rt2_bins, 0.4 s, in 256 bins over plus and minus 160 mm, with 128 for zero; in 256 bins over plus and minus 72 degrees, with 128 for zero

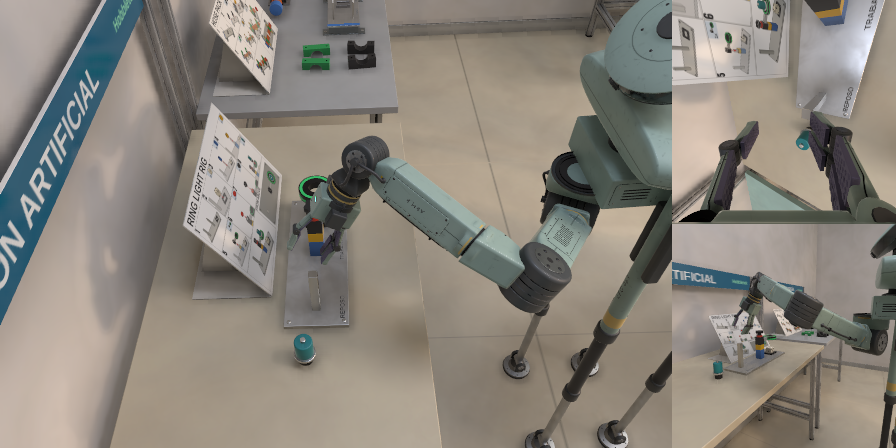R 808 89 1070, 49 10 -87, -87 4 -49, 64. Camera 759 851 1979, -1 -67 -74, -100 6 -4

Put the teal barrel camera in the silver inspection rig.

0 131 179 111 89 115 185 119
